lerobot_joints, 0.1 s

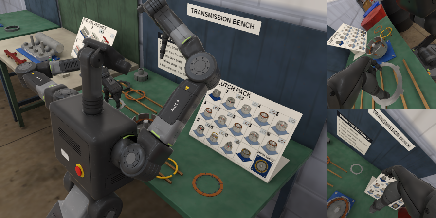R joints 138 6 -78 75 -88 104 -110, 434 49 1272, 0 0 -100, 100 0 0, 96, tips 15 -12 123, 21 106 124, 4 106 125, -13 107 122, -28 104 102. L joints 90 96 -76 127 123 -72 -50, 296 308 960, 0 0 -100, -19 98 0, 46, tips 8 0 125, 16 -81 126, 5 -40 64, -9 -38 59, -21 -38 54. Torso joints 237. Base. Camera -355 -711 1713, 59 60 -55, 72 -69 2
{"right_j1.pos": 137.7, "right_j2.pos": 5.9, "right_j3.pos": -78.0, "right_j4.pos": 74.6, "right_j5.pos": -87.8, "right_j6.pos": 103.6, "right_j7.pos": -110.4, "right_grip.pos": 100, "right_thumb_x.pos": 14.9, "right_thumb_y.pos": -12.0, "right_thumb_z.pos": 123.1, "right_index_x.pos": 21.1, "right_index_y.pos": 105.7, "right_index_z.pos": 124.2, "right_middle_x.pos": 3.9, "right_middle_y.pos": 106.3, "right_middle_z.pos": 125.3, "right_ring_x.pos": -12.6, "right_ring_y.pos": 106.7, "right_ring_z.pos": 121.6, "right_little_x.pos": -28.2, "right_little_y.pos": 104.4, "right_little_z.pos": 102.2, "left_j1.pos": 90.3, "left_j2.pos": 95.5, "left_j3.pos": -76.1, "left_j4.pos": 126.9, "left_j5.pos": 123.1, "left_j6.pos": -71.9, "left_j7.pos": -49.9, "left_grip.pos": 48, "left_thumb_x.pos": 8.3, "left_thumb_y.pos": 0.3, "left_thumb_z.pos": 124.9, "left_index_x.pos": 15.7, "left_index_y.pos": -81.0, "left_index_z.pos": 126.4, "left_middle_x.pos": 5.0, "left_middle_y.pos": -40.4, "left_middle_z.pos": 64.0, "left_ring_x.pos": -9.3, "left_ring_y.pos": -37.8, "left_ring_z.pos": 59.1, "left_little_x.pos": -20.9, "left_little_y.pos": -37.9, "left_little_z.pos": 54.3, "t1.pos": 237.0, "forward.pos": 0.0, "left.pos": 0.0, "turn_left.pos": 0.0}

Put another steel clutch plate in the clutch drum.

{"right_j1.pos": 137.7, "right_j2.pos": 5.9, "right_j3.pos": -78.0, "right_j4.pos": 74.6, "right_j5.pos": -87.8, "right_j6.pos": 103.6, "right_j7.pos": -110.4, "right_grip.pos": 100, "right_thumb_x.pos": 14.9, "right_thumb_y.pos": -12.0, "right_thumb_z.pos": 123.1, "right_index_x.pos": 21.1, "right_index_y.pos": 105.6, "right_index_z.pos": 124.3, "right_middle_x.pos": 3.9, "right_middle_y.pos": 106.3, "right_middle_z.pos": 125.3, "right_ring_x.pos": -12.6, "right_ring_y.pos": 106.7, "right_ring_z.pos": 121.6, "right_little_x.pos": -28.2, "right_little_y.pos": 104.3, "right_little_z.pos": 102.2, "left_j1.pos": 91.0, "left_j2.pos": 88.4, "left_j3.pos": -73.0, "left_j4.pos": 131.9, "left_j5.pos": 118.4, "left_j6.pos": -67.8, "left_j7.pos": -34.7, "left_grip.pos": 90, "left_thumb_x.pos": 6.9, "left_thumb_y.pos": 27.8, "left_thumb_z.pos": 114.6, "left_index_x.pos": 15.5, "left_index_y.pos": -106.7, "left_index_z.pos": 122.2, "left_middle_x.pos": 5.0, "left_middle_y.pos": -40.4, "left_middle_z.pos": 63.9, "left_ring_x.pos": -9.5, "left_ring_y.pos": -37.9, "left_ring_z.pos": 58.6, "left_little_x.pos": -20.5, "left_little_y.pos": -38.0, "left_little_z.pos": 54.4, "t1.pos": 237.0, "forward.pos": 0.0, "left.pos": 0.0, "turn_left.pos": 0.0}
